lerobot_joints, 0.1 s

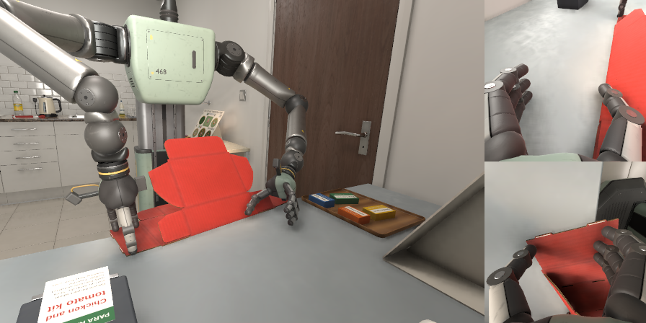R joints 90 44 -122 101 -53 -1 -34, 477 -228 839, -3 12 -99, -100 1 3, 87, tips 0 -54 145, 23 59 144, 0 51 146, -23 53 147. L joints 34 56 -75 98 -5 8 128, 543 123 851, 49 -76 -43, -87 -47 -16, 105, tips 0 61 145, 23 -61 146, 0 -61 146, -23 -60 147. Torso joints 799. Base. Camera 1074 -290 1146, -83 50 -22, 51 86 3
{"right_j1.pos": 90.1, "right_j2.pos": 43.7, "right_j3.pos": -122.4, "right_j4.pos": 101.4, "right_j5.pos": -53.2, "right_j6.pos": -0.8, "right_j7.pos": -33.7, "right_grip.pos": 69, "right_thumb_x.pos": 0.0, "right_thumb_y.pos": -53.8, "right_thumb_z.pos": 144.8, "right_index_x.pos": 23.0, "right_index_y.pos": 59.5, "right_index_z.pos": 144.2, "right_middle_x.pos": 0.0, "right_middle_y.pos": 50.8, "right_middle_z.pos": 146.4, "right_ring_x.pos": -23.0, "right_ring_y.pos": 52.9, "right_ring_z.pos": 146.7, "left_j1.pos": 33.7, "left_j2.pos": 56.0, "left_j3.pos": -75.0, "left_j4.pos": 97.5, "left_j5.pos": -4.6, "left_j6.pos": 8.3, "left_j7.pos": 128.1, "left_grip.pos": 83, "left_thumb_x.pos": 0.0, "left_thumb_y.pos": 61.4, "left_thumb_z.pos": 145.0, "left_index_x.pos": 23.0, "left_index_y.pos": -61.0, "left_index_z.pos": 146.4, "left_middle_x.pos": 0.0, "left_middle_y.pos": -61.0, "left_middle_z.pos": 146.4, "left_ring_x.pos": -23.0, "left_ring_y.pos": -60.5, "left_ring_z.pos": 146.9, "t1.pos": 799.2, "forward.pos": 0.0, "left.pos": 0.0, "turn_left.pos": 0.0}

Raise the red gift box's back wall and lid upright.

{"right_j1.pos": 88.5, "right_j2.pos": 44.9, "right_j3.pos": -122.9, "right_j4.pos": 102.4, "right_j5.pos": -50.3, "right_j6.pos": -3.7, "right_j7.pos": -34.0, "right_grip.pos": 72, "right_thumb_x.pos": 0.0, "right_thumb_y.pos": -54.2, "right_thumb_z.pos": 145.0, "right_index_x.pos": 23.0, "right_index_y.pos": 54.4, "right_index_z.pos": 146.5, "right_middle_x.pos": 0.0, "right_middle_y.pos": 53.2, "right_middle_z.pos": 146.6, "right_ring_x.pos": -23.0, "right_ring_y.pos": 53.1, "right_ring_z.pos": 146.7, "left_j1.pos": 33.4, "left_j2.pos": 55.6, "left_j3.pos": -75.2, "left_j4.pos": 97.0, "left_j5.pos": -4.2, "left_j6.pos": 8.3, "left_j7.pos": 127.2, "left_grip.pos": 85, "left_thumb_x.pos": 0.0, "left_thumb_y.pos": 64.2, "left_thumb_z.pos": 144.8, "left_index_x.pos": 23.0, "left_index_y.pos": -60.5, "left_index_z.pos": 146.2, "left_middle_x.pos": 0.0, "left_middle_y.pos": -60.5, "left_middle_z.pos": 146.2, "left_ring_x.pos": -23.0, "left_ring_y.pos": -60.8, "left_ring_z.pos": 146.8, "t1.pos": 797.9, "forward.pos": 0.2, "left.pos": -0.1, "turn_left.pos": 0.0}
